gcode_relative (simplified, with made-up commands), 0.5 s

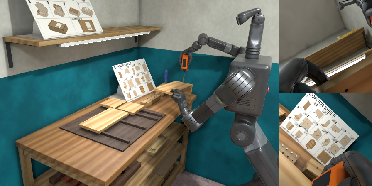R 469 -431 301, 4 0 -100, 100 0 4, 36, tips 11 20 123, 21 70 125, 4 72 125, -13 70 121, -28 67 109. L 453 -168 148, 95 -22 21, 20 -4 -98, 11, tips 15 -34 123, 22 -61 124, 8 -60 125, -10 -43 56, -22 -42 51. Base. Camera -77 1287 689, 45 -83 -34, -88 -48 3

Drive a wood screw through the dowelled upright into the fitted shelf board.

T1 G91 G1 X-0.2 Y0.3 Z-1.3 A0.0 B0.0 C0.0 S21.3
T2 G91 G1 X0.0 Y0.0 Z0.0 A0.0 B0.0 C0.0 S0.4
T2 M100 (thumb) 2.1 -0.3 -1.2
T2 M100 (index) 0.7 -1.7 -0.2
